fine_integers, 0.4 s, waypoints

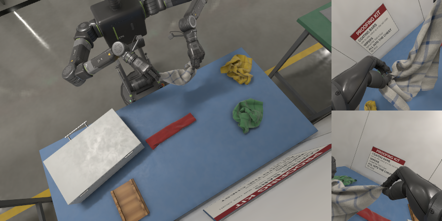R 560 3 1217, 51 38 -77, 80 12 59, 0, tips 12 37 125, 25 44 123, 6 50 126, -10 43 56, -22 41 51. L 544 231 1132, 24 -3 -97, -96 12 -24, 0, tips 19 -45 122, 25 -58 125, 6 -53 123, -10 -43 56, -22 -42 51. Base. Camera 1054 -152 2019, -36 12 -92, 46 88 -6
55972,273,121718,17200,22083,9737,0,1243,3738,12464,2459,4420,12348,619,4973,12606,-982,4280,5570,-2160,4139,5127,54407,23061,113202,-19679,22238,-2784,0,1928,-4501,12220,2499,-5792,12539,591,-5315,12328,-1004,-4268,5570,-2197,-4176,5069,0,0,0

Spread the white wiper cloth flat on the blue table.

55948,226,121685,17211,22074,9779,0,1864,6830,11088,1861,3456,11819,481,3432,11699,-980,4222,5600,-2119,4139,5134,54352,23021,113260,-19652,22234,-2798,0,1879,-6521,11198,2125,-4353,11968,537,-4462,11850,-1052,-4220,5630,-2158,-4176,5060,-11,3,0
